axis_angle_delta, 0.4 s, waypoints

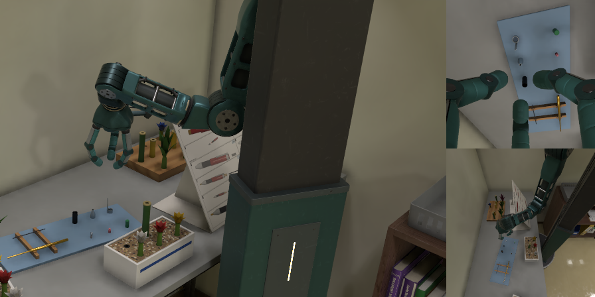R 254 279 168, 2 5 -100, -89 45 0, 32, tips 0 -24 152, 21 12 152, -21 12 152. Base. Camera -1278 756 988, 80 -41 -43, -41 -91 10

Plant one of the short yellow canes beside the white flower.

position: 13.1 -7.7 -0.5; rotation: -0.10 0.06 -0.99 25.7; gripper: 3.2; thumb: 0.0 0.0 0.0; index: 0.0 0.0 0.0; middle: 0.0 0.0 0.0
base: 0.0 0.0 0.0
